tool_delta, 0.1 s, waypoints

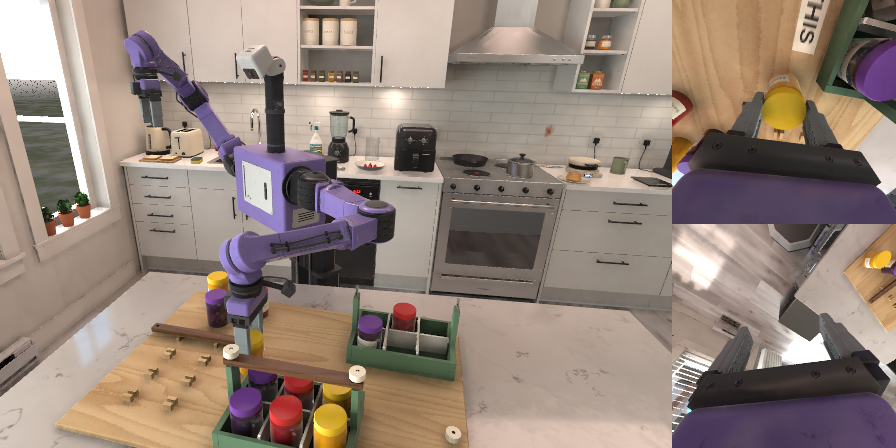R -567 162 1274, 0 100 0, 64 0 -77, 94. L -174 554 718, 0 100 0, -22 0 -98, 55. Base. Camera 1564, 1 36 93, 100 -2 0

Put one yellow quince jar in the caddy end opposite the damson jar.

R500500499 L500500480500500500490 B500500500
